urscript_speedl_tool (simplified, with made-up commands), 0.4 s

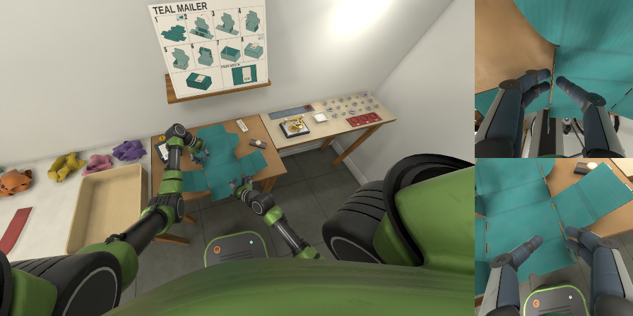R 17 769 330, -6 65 76, 100 0 8, 34, tips 0 -26 145, 12 25 146, -12 25 147. L -206 789 460, 5 98 -17, 95 0 32, 8, tips 0 12 146, 12 -13 147, -12 -13 147. Base. Camera 851, 0 86 52, 100 0 0

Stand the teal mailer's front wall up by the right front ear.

right: speedl(in_tool([0.000, 0.000, 0.000, 0.00, 0.00, 0.00]), a=5)
right: rq_move(186)
right: set_thumb([0.000, 0.000, 0.000])
right: set_index([0.000, 0.000, 0.000])
right: set_middle([0.000, 0.000, 0.000])
left: speedl(in_tool([0.000, 0.000, 0.000, 0.00, 0.00, 0.00]), a=5)
left: rq_move(255)
left: set_thumb([0.000, -0.015, -0.005])
left: set_index([0.000, 0.012, 0.000])
left: set_middle([0.000, 0.010, -0.003])
set_base([0.000, 0.000, 0.000])
